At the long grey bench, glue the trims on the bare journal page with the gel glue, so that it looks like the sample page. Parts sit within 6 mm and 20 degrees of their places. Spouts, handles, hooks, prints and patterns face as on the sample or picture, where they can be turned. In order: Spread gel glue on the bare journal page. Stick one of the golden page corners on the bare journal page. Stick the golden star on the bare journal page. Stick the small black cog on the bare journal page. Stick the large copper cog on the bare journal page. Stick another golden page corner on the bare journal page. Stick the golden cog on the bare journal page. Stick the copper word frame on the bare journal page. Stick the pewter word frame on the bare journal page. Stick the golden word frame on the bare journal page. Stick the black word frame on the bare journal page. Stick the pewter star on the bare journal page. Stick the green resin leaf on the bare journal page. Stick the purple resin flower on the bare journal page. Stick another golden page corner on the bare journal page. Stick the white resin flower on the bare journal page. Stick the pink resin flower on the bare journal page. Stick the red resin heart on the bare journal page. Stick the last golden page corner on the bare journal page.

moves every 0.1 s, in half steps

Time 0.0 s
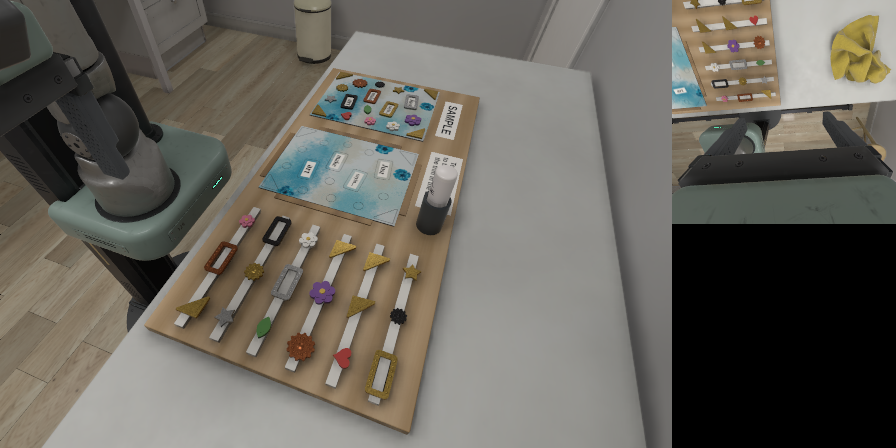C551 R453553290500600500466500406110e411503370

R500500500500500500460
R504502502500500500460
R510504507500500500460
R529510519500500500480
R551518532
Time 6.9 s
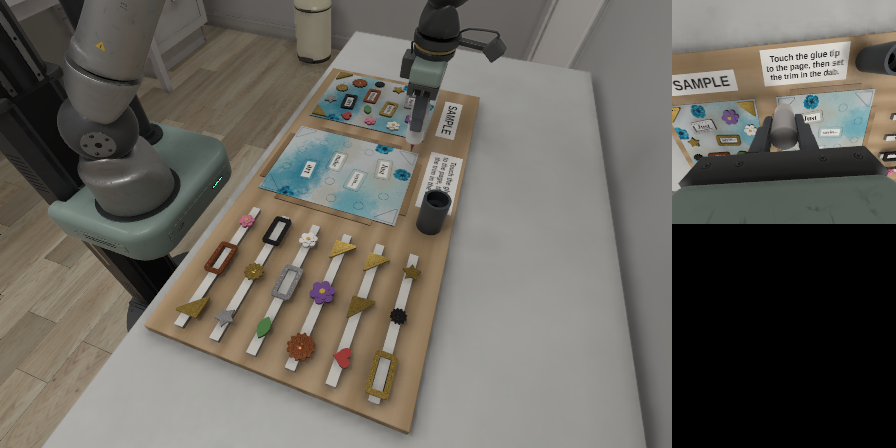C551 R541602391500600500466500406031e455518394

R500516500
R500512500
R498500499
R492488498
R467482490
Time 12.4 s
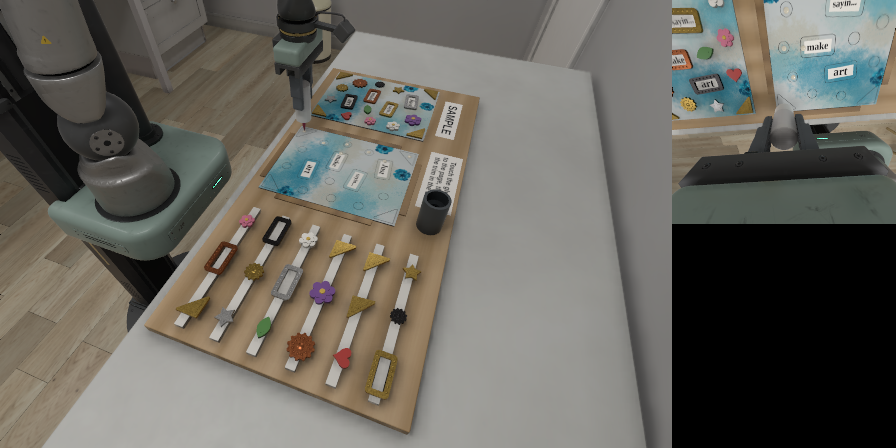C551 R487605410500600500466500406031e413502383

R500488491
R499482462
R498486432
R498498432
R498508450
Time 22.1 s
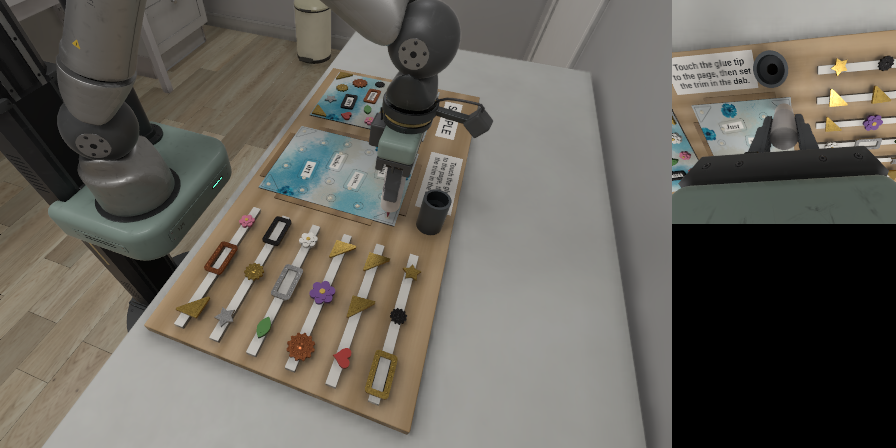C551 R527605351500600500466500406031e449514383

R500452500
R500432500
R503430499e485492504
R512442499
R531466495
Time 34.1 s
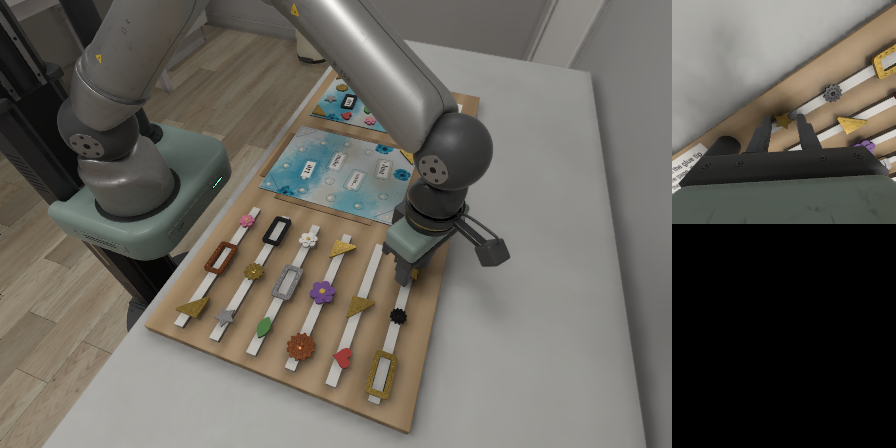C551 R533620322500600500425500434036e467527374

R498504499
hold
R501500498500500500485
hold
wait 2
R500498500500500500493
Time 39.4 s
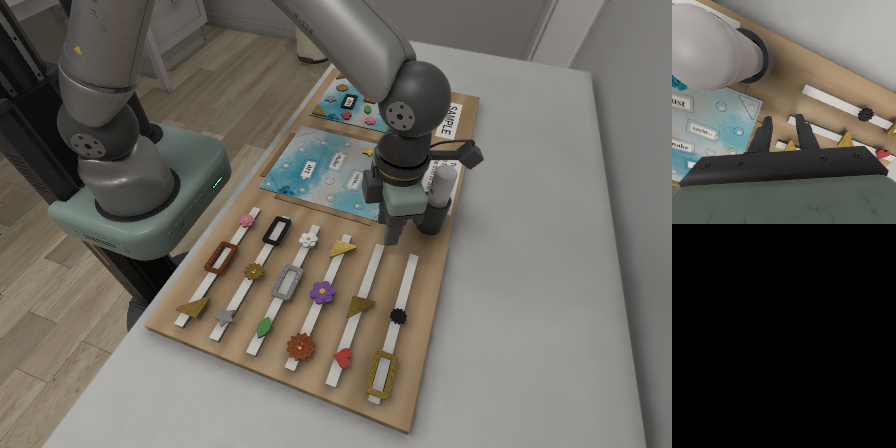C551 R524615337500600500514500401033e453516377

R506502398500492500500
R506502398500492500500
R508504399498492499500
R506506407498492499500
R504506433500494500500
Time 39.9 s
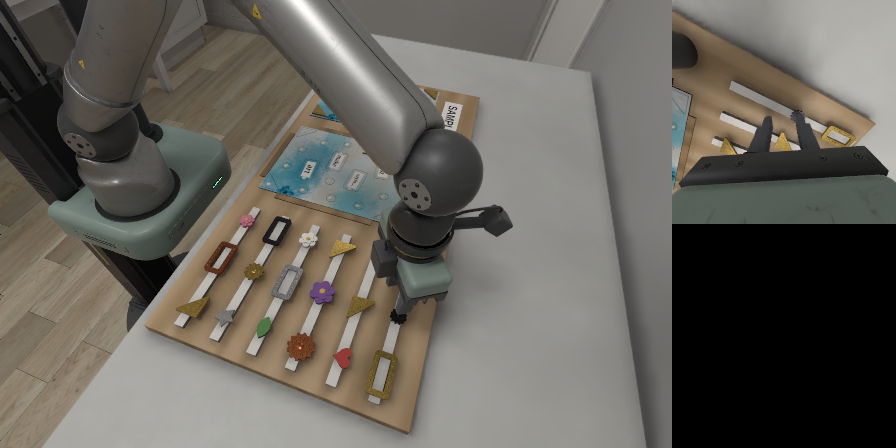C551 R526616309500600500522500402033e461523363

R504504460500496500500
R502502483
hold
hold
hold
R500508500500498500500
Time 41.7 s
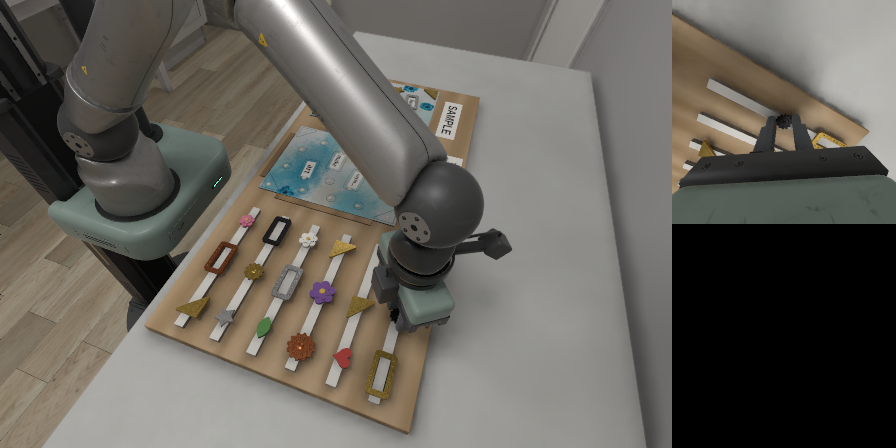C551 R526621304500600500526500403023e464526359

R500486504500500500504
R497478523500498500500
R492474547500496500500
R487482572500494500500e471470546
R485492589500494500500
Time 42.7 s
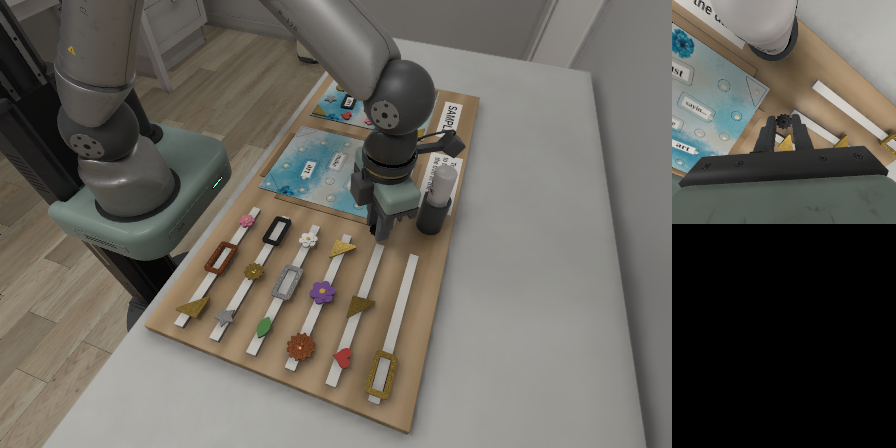C551 R520615341500600500534500406022e448514377

R483500598500494500500
R483500598500492500500
R483500597501492503500
R483500597502494501500
R483500597500494500500
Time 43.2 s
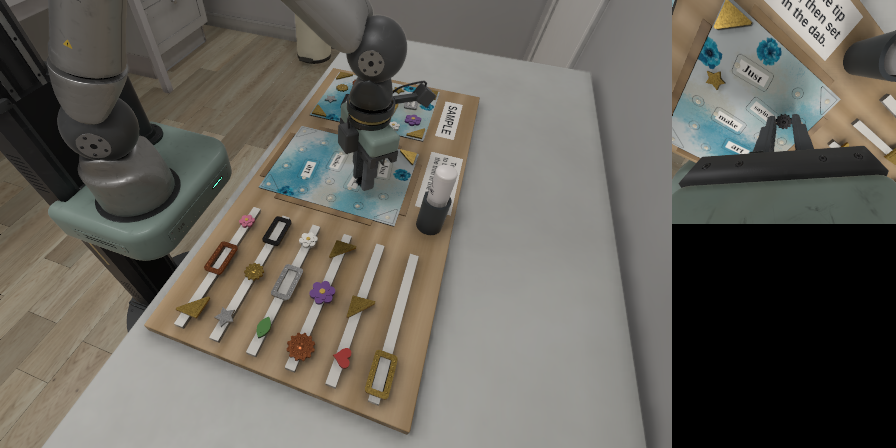C551 R515615368500600500540500409022e440509384

R483500598500492500500
R483504598502492501500
R483510594500494500500e488498530
R483514588500494500500
R490512566
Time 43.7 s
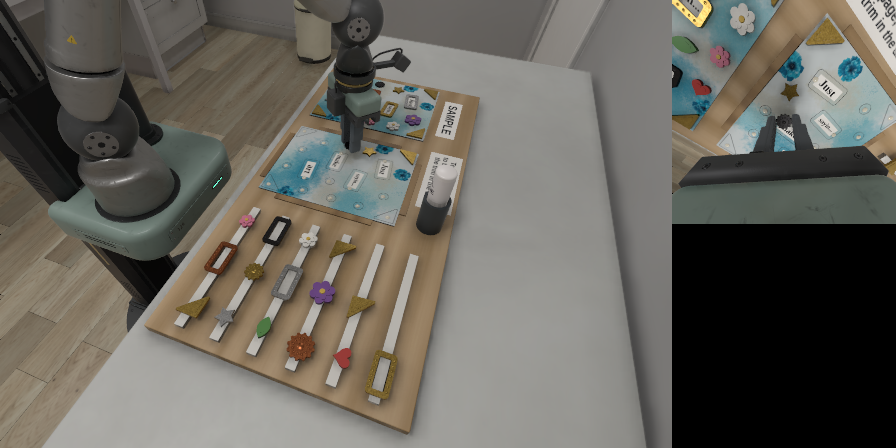C551 R511617394500600500546500411022e435508391

R495508538502498501500
R498504517
hold
hold
R500500500
hold
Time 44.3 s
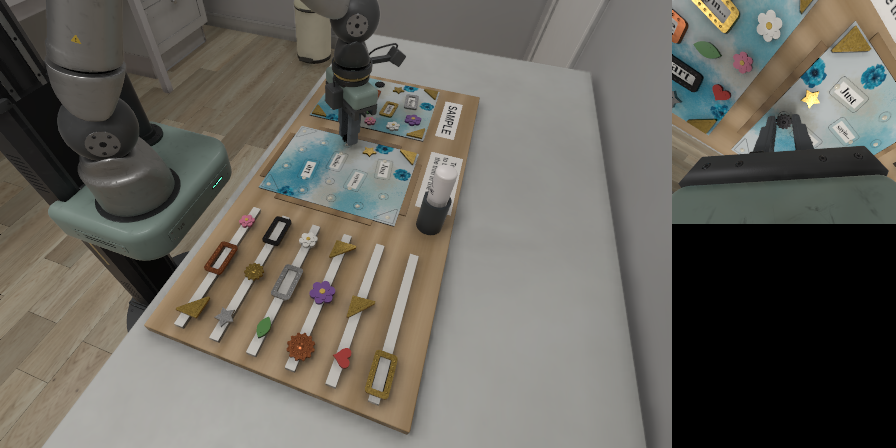C551 R510618400500600500547500412022e436509392

R500508500
R500516500
R500518500
R500514500
R500508500
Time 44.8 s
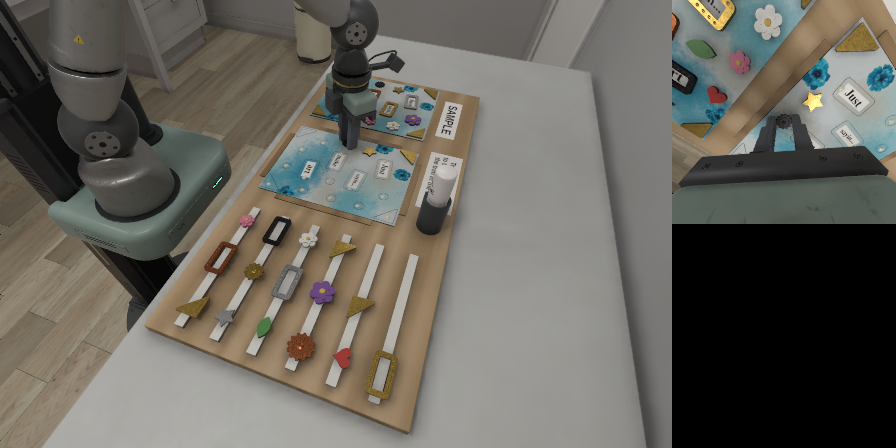C551 R510621400500600500547500412022e437509393

R500504500498500499510
R500502500498498499507
R500500500
R500492500
R500484496
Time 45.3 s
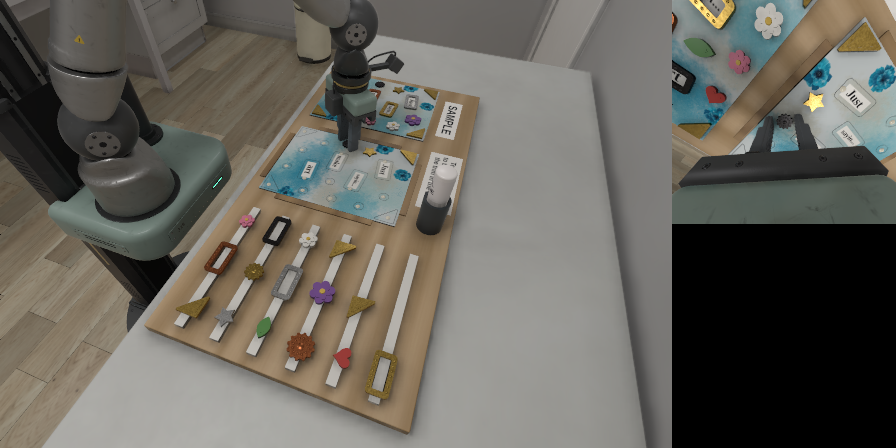C551 R510621400500600500548500412029e437509393

R495474473
R491470446500500500517
R486476420
R484488401
R484496392
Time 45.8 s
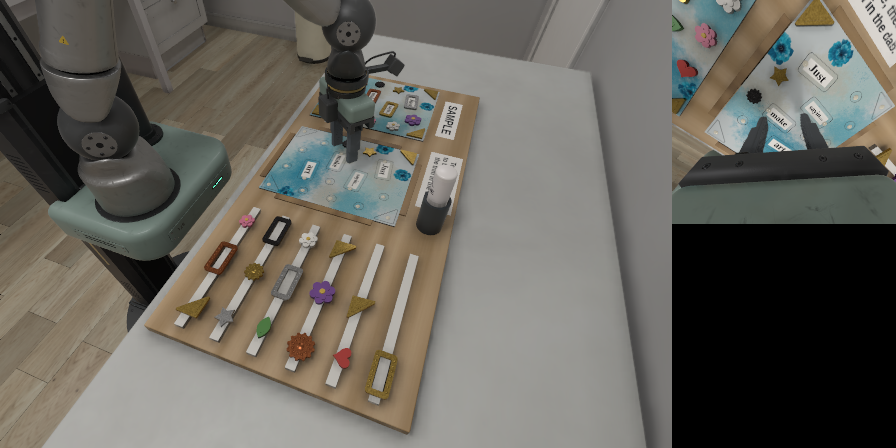C551 R507615383500600500548500412046e432507386

R483498391
R483500391
R483500391
R483500391
R483500391
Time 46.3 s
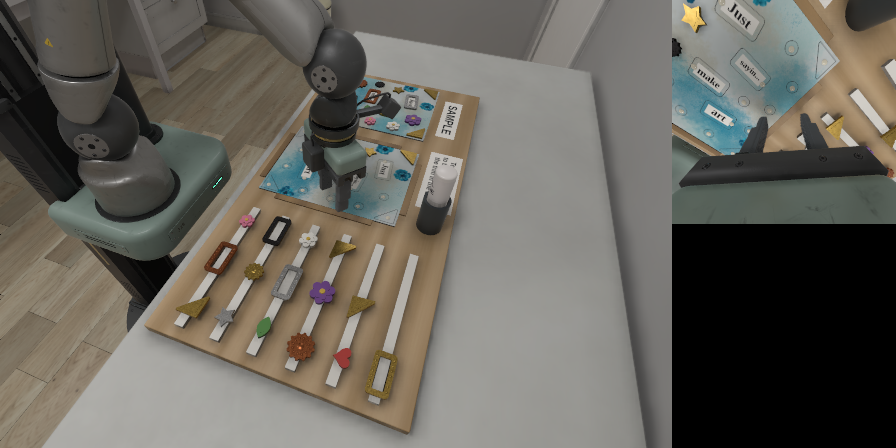C551 R502615353500600500548500412046e431506379

R483500391
R484500392e524508478
R483500391e529512477
R483500391
R481500390500502500500
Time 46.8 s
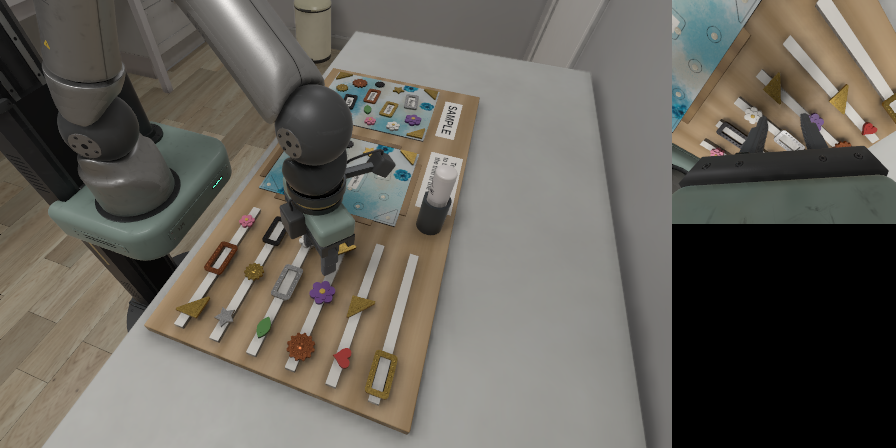C551 R497615322500600500548500412046e438509371

R484502392
R483504394
R484506401
R489506428
R494504457
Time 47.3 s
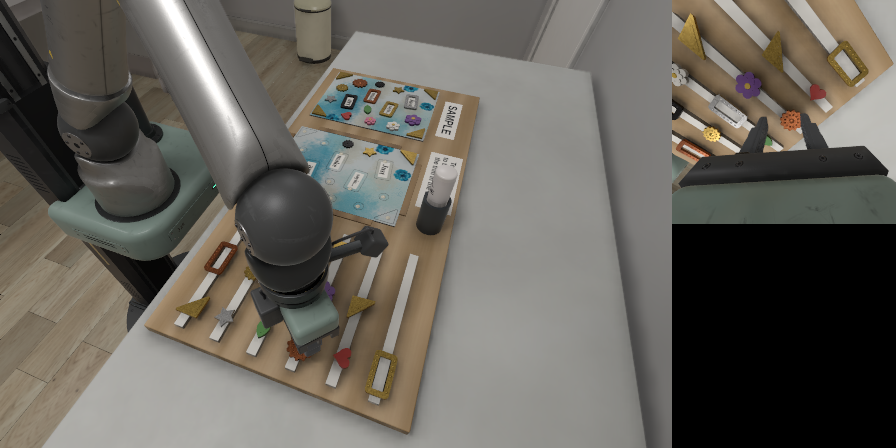C551 R493616295500600501547500412046e445514359

R498502481
hold
hold
hold
hold
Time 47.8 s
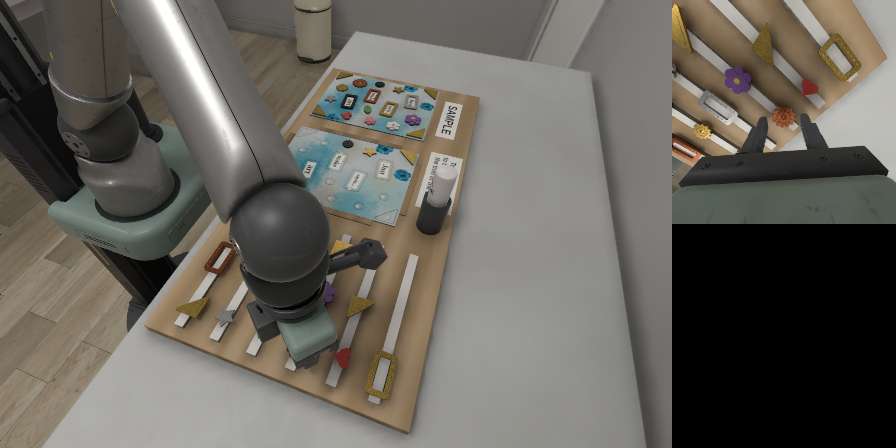C551 R492617293500600500547500412046e446515358

R499508502500496500500
R499516502500494500500
R500518500
R500516500
R500510500
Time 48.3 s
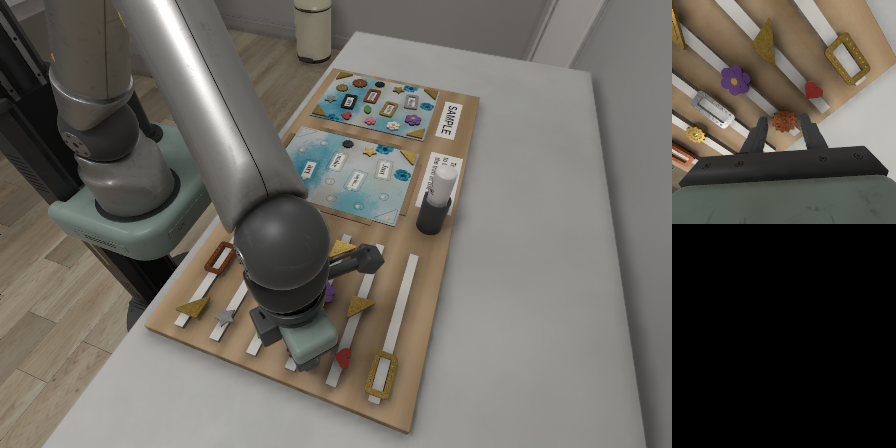C551 R492620293500600500550500413046e447516357

hold
hold
R500500500500500500486
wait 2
R500500500500500500494
R500496500
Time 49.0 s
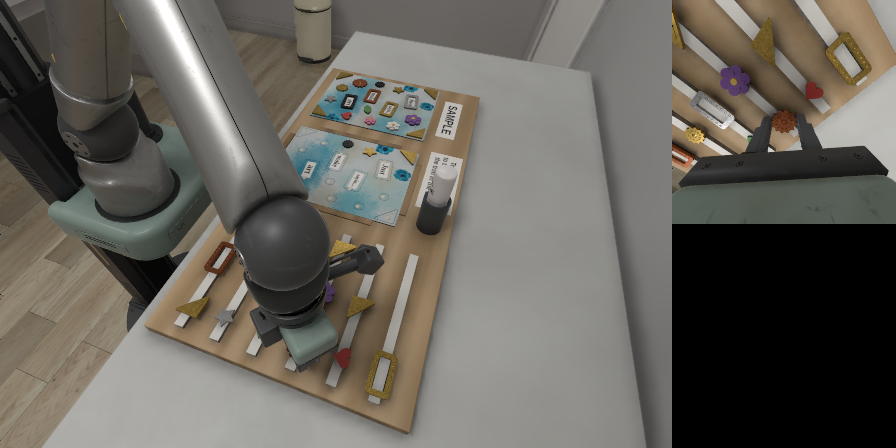C551 R492621293500600500550500413036e447516357

R500490500
R500482513
R501476538
R502478568
R503486593e466474550
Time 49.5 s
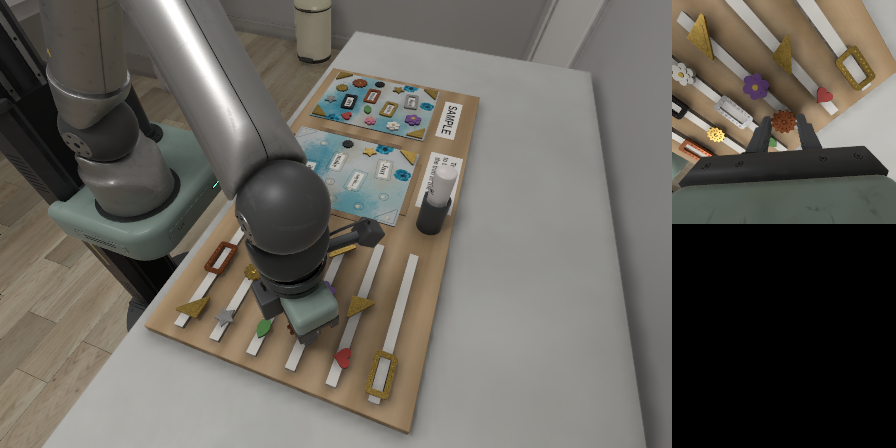C551 R493616302500600500550500413036e443512362

R505494607
R505500612
R504500609
R506500610502502501500
R506500610
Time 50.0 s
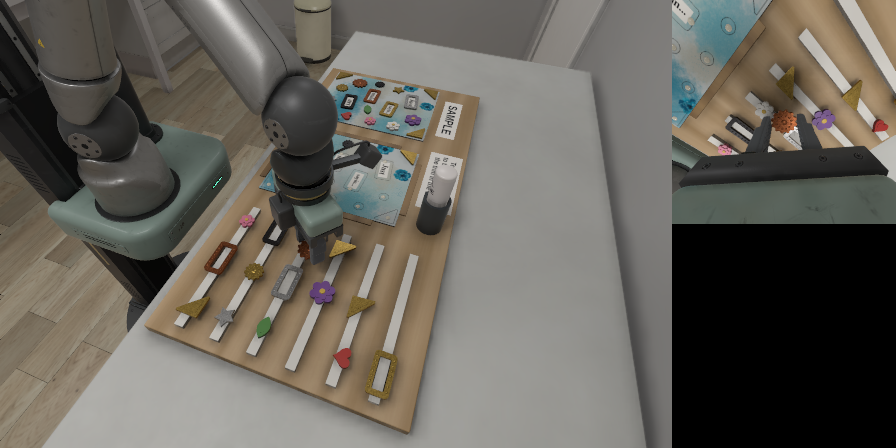C551 R494615332500600500549500413036e432506374

R504500609
R503500611
R506500610
R506500610
R504500609500502500500
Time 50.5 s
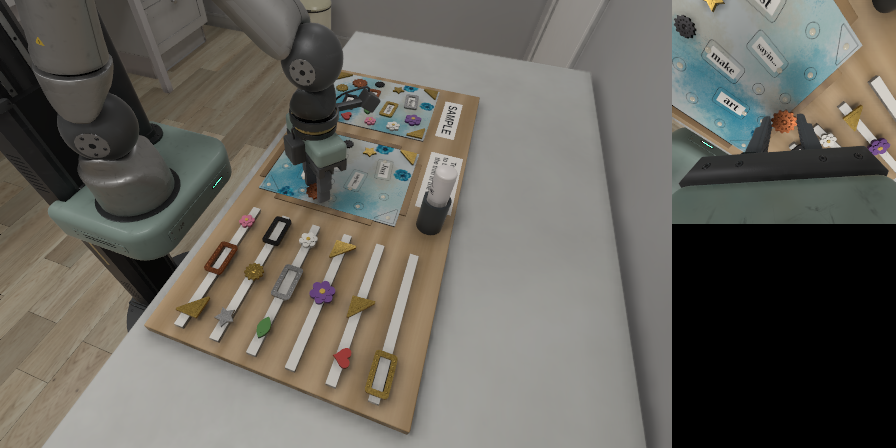C551 R496615362500600500549500413036e424504380

R504500609
R506502610
R504506609
R505512607
R503514589
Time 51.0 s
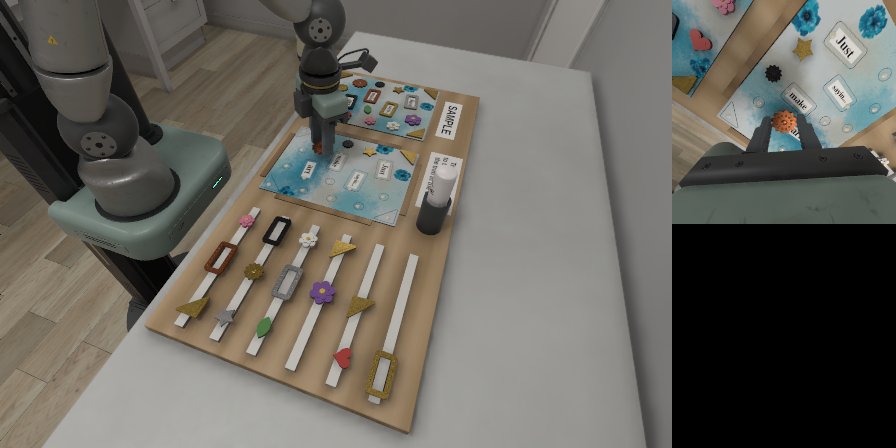C551 R497617393500600499548499412036e425504385

R503512557
R501504530
hold
hold
hold
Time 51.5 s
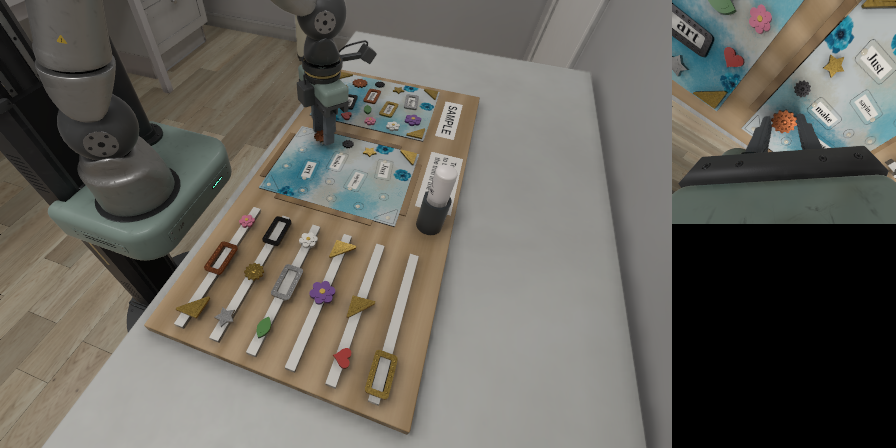C551 R498618401500600500548500412036e426505388

hold
R503508499
R504516500500502500500
R503518499
R500514500
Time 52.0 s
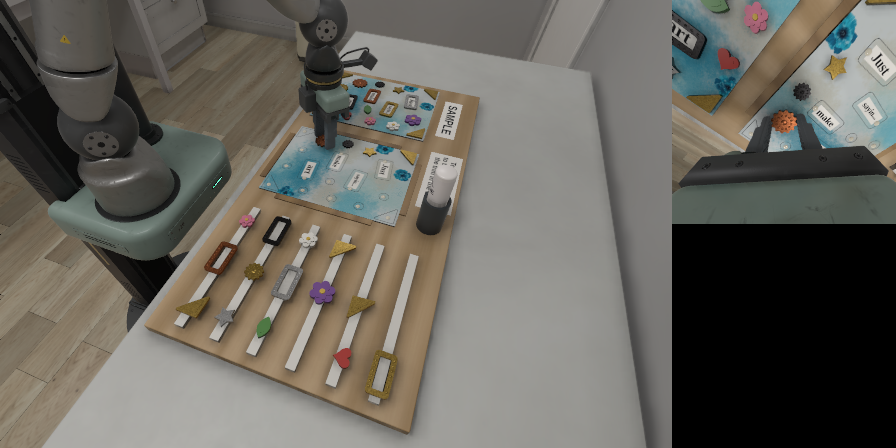C551 R498621401500600500547500412036e428506388

R500508500
R500504500500500500510
R500502500500500500507
hold
hold
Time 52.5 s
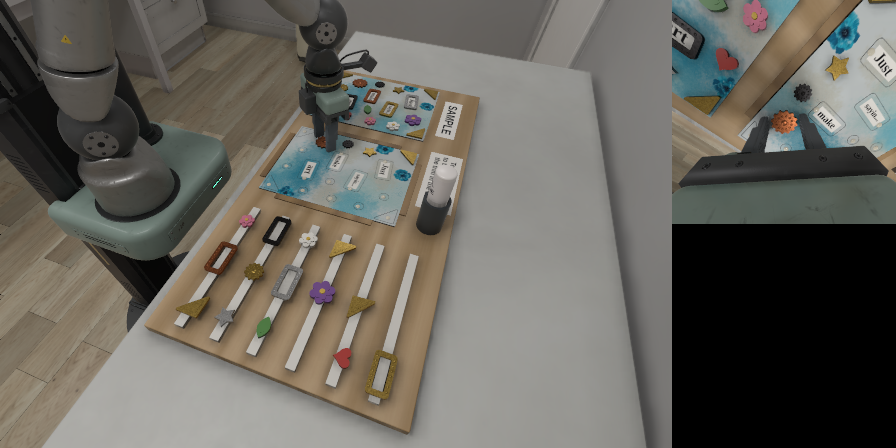C551 R498622401500600500547500412043e429506389

hold
R500492500
R500484496
R503474475
R507468450500500500492
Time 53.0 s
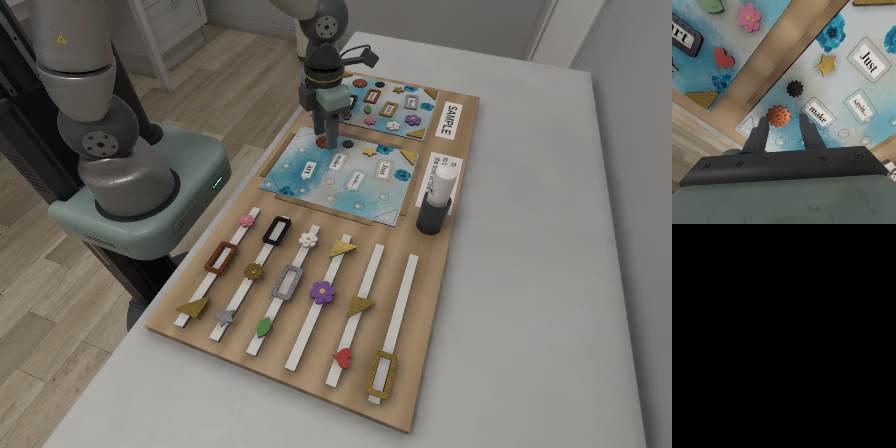C551 R498619399500600500547500412043e427505387

R509476424500502500500
R512488403
R511496396500502500500e508502488
R511500396500504500500
R513500397
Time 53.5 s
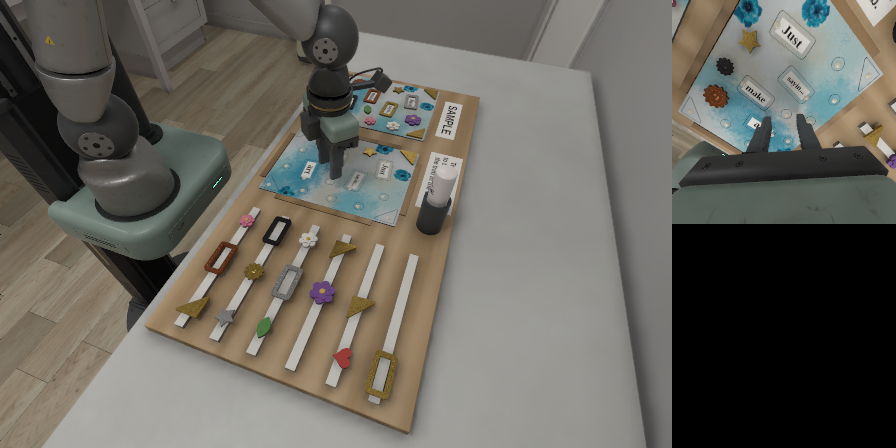C551 R501615370500600500545500411035e427505383

R513500393
R511502396500504500500
R511502396
R510504398
R511506405498502499500
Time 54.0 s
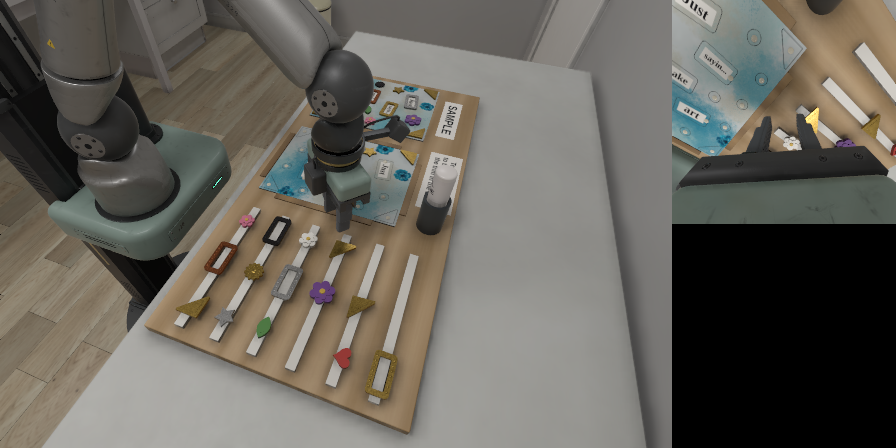C551 R504616342500600501543501410035e436508377

R508506430
R505504458
R502502483
hold
hold
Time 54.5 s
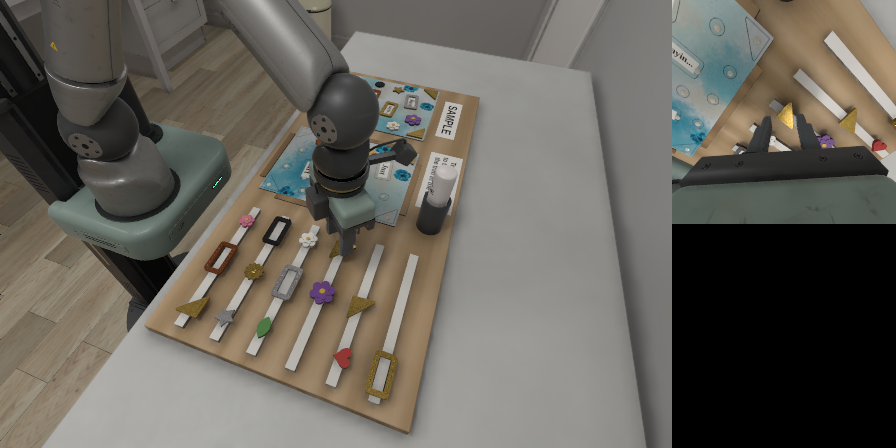C551 R505617334500600500543500410035e440509374

hold
R502508501500502500500
R502516501
R502518501
R502514501
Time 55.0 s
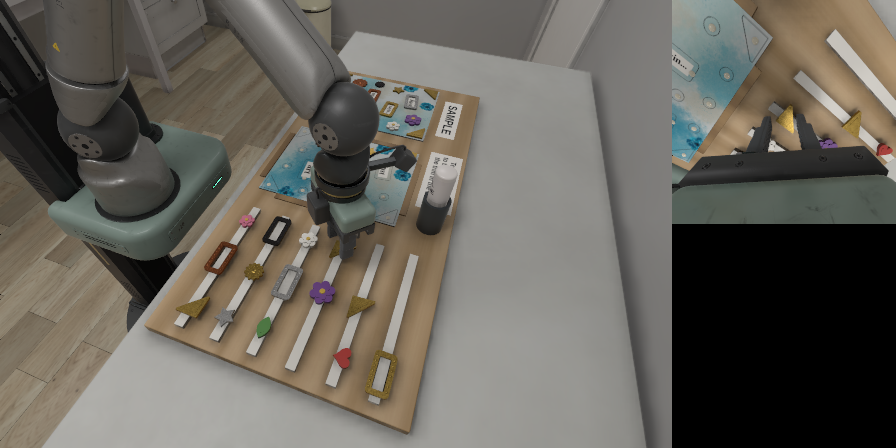C551 R506620334500600500542500409035e442510374

R502510501
R500504500
hold
R500500500500500500485
hold
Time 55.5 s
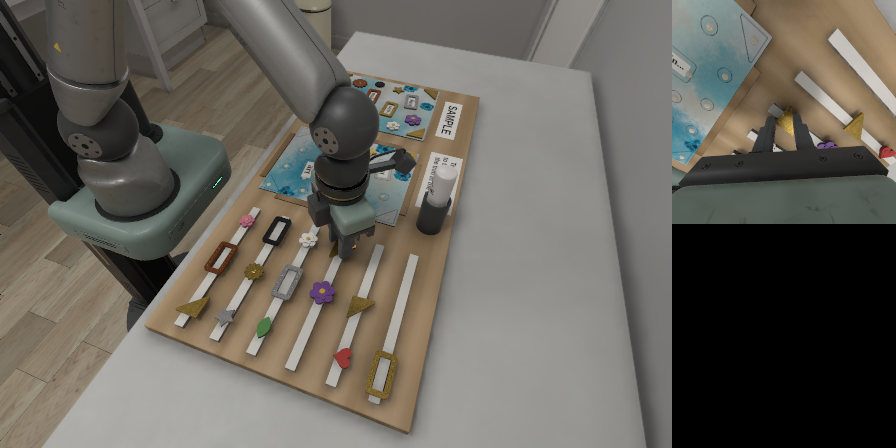C551 R506621334500600500542500409025e442511373

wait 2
R500498500500500500493
R500494500500500500504
R498486504
R495478524
R489474548
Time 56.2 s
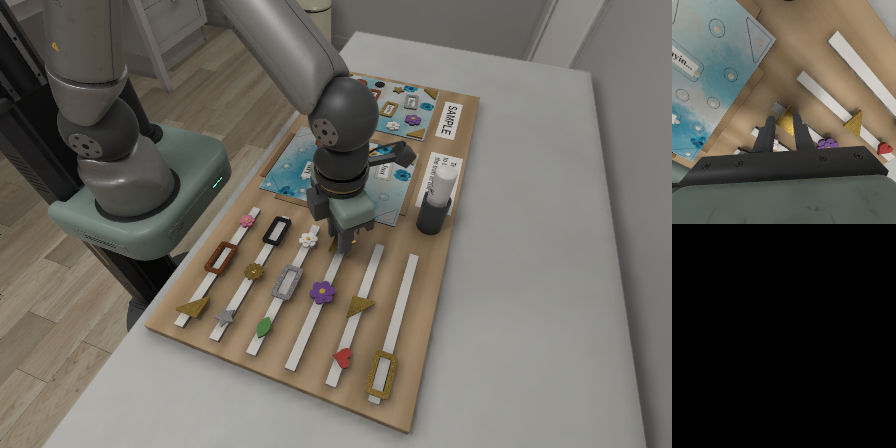C551 R505618336500600500542500409025e440509374

R481482575
R476492593
R475498601
R474500603
R475500601
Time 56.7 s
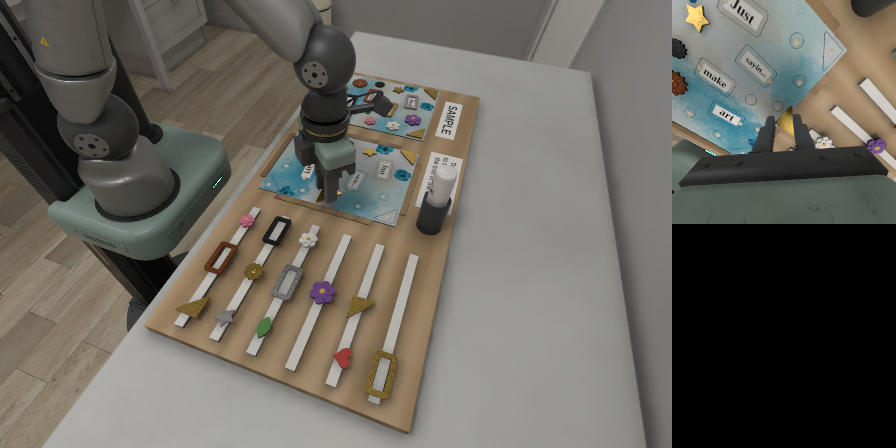C551 R499615361500600500542500409025e427505380

R476500602
R476500602
R475500601
R475502601
R475504601
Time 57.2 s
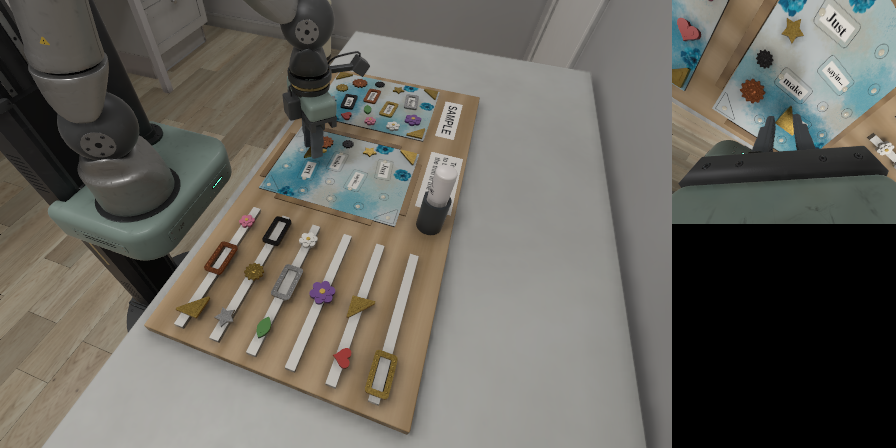C551 R492615389500600500542500409025e419503383

R475510599
R476514593
R484512568
R491508540
R496504518
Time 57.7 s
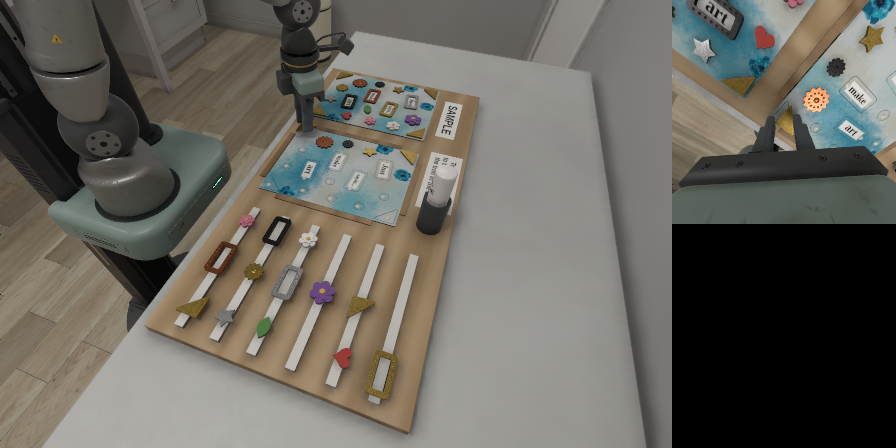C551 R487618410500600500542500409025e420504387

hold
hold
hold
R503508499
R504516497
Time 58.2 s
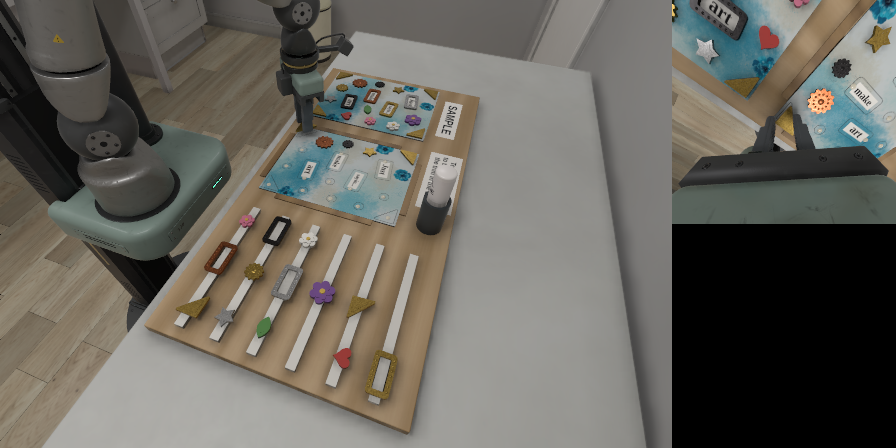C551 R487620411500600500542500409025e420504387

R501516498
R500512500
R500508500
R500504500500500500510
R500502500500500500507
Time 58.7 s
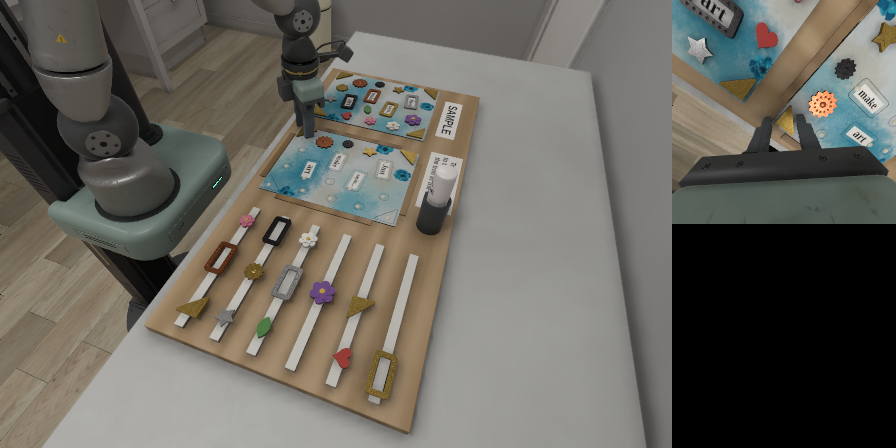C551 R487622411500600500542500409035e422504388

R500500500
R500492500
R500484496
R496474476500496500500
R494468450500494500507
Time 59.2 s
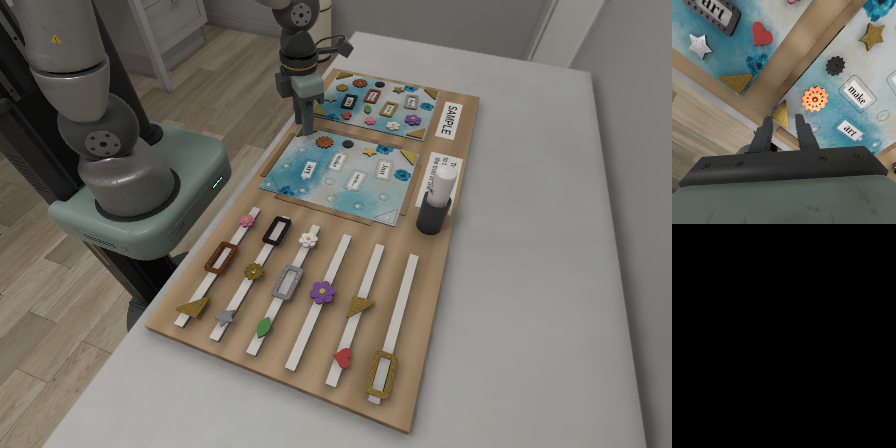C551 R487619408500600500543500410032e420503386

R489476423500490500500
R484490405499488502500
R483496398499488502500
R483498398500486500500
R484500396498486499500
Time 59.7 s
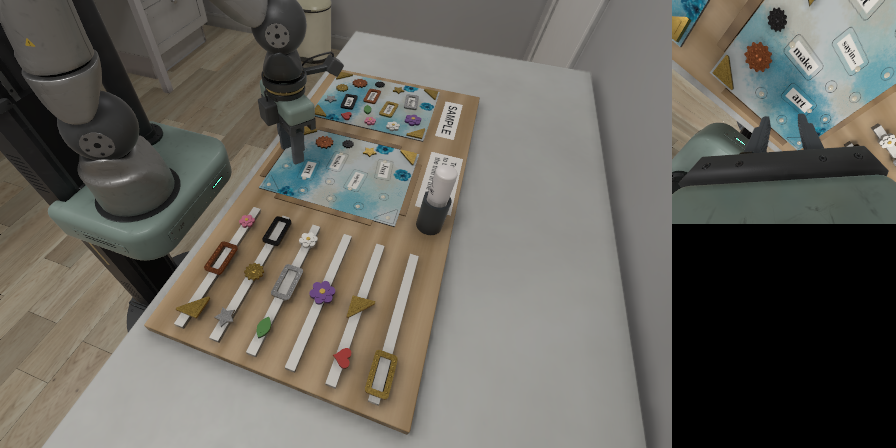C551 R483615383500600501553501415039e411502379

R484502396498488499500
R483500398500488500500
R483500398500488500500
R486500397498488499500
R486500397497486501500
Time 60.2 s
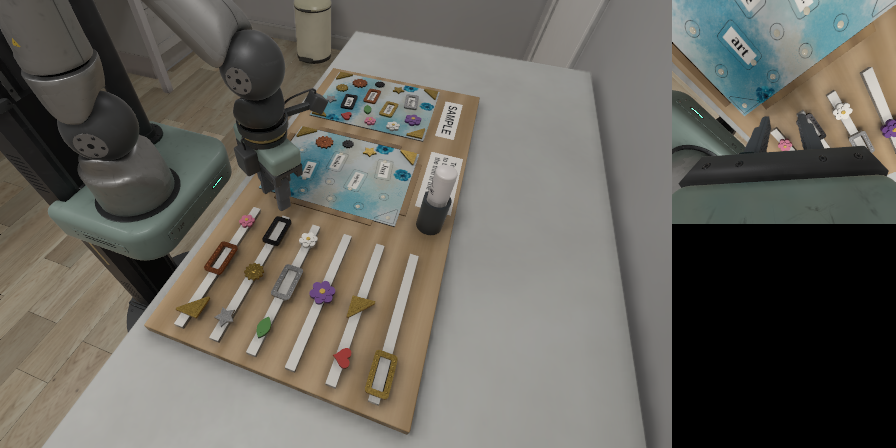C551 R478615352501600501563500423039e409502376

R483500398497486501500
R483502398500488500500
R485504399500488500500
R487506404497488501500e546508494
R490506430498490499500
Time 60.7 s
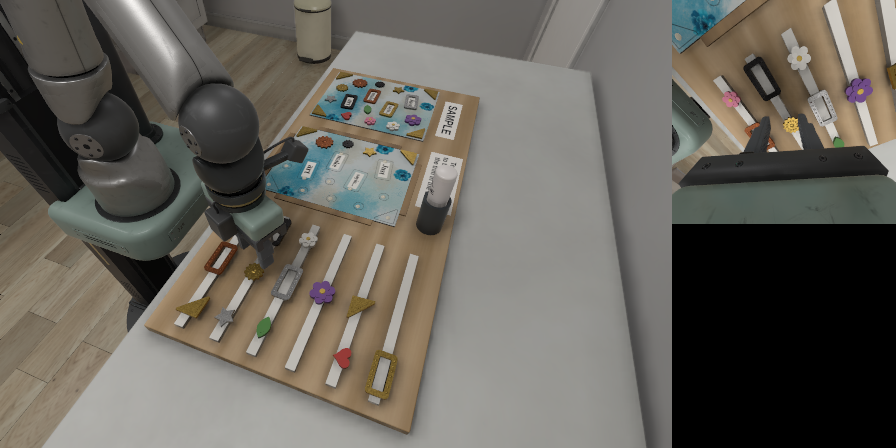C551 R474616325500600500572500431039e418503373

R494504462498494499500
R495502482
R500500496
hold
hold
hold
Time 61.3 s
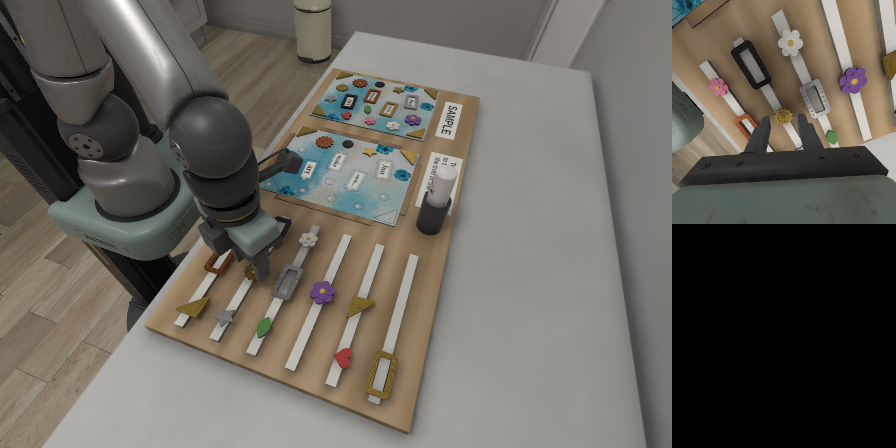C551 R473616321500600500573500432039e421504373

R502510501500496500500
R502518501500494500500
R500518500
R499514502
R499510502
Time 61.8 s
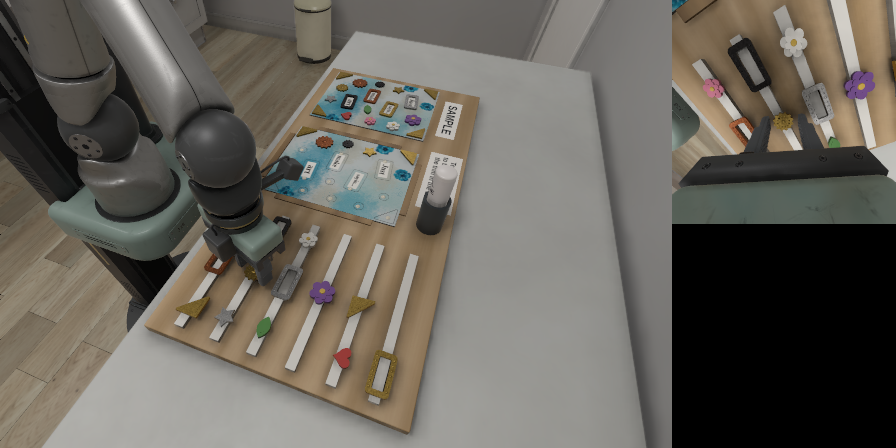C551 R473620322500600500575500434039e424505373

R500504500
hold
hold
R500500500500500500485
hold
hold
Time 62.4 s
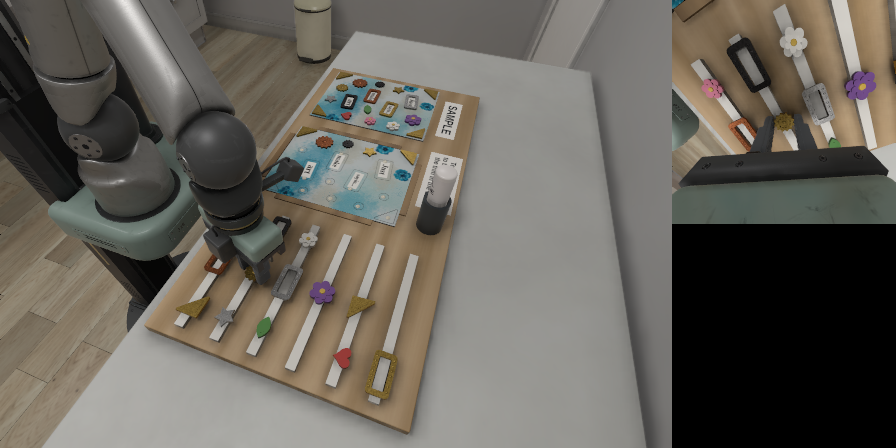C551 R473621322500600500575500434028e425505372

hold
R500500500500500500494
R499494502
R500486504
R505478522500498500500
R508476546500496500500
R511482572500494500500
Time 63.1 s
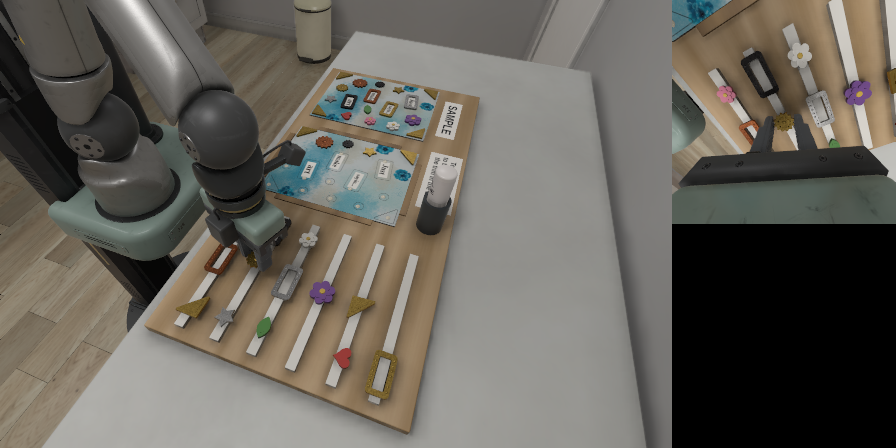C551 R474617325500600500576499434028e418503374

R516492590502494501500
R519498597502494501500
R519498597500494500500
R517500597500494500500
R516500599502494501500
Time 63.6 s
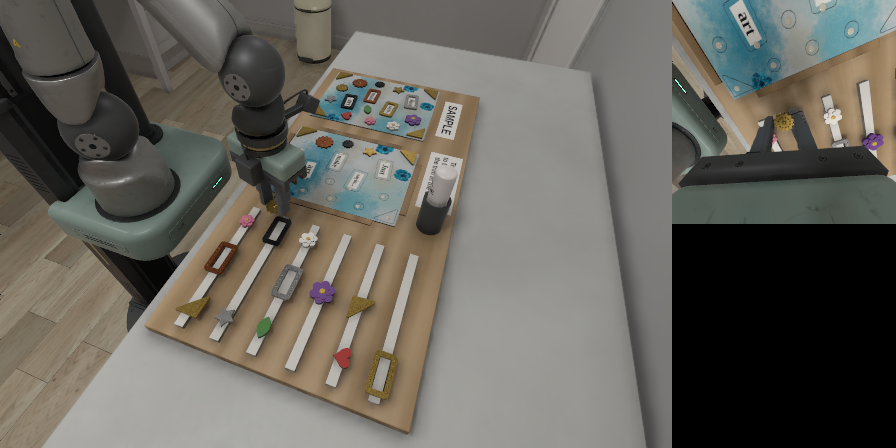C551 R479615353500600499579499439028e410502376

R517500597502492501500
R518500598501492498500
R518502598501494498500
R517504597502494501500
R517510596502494501500
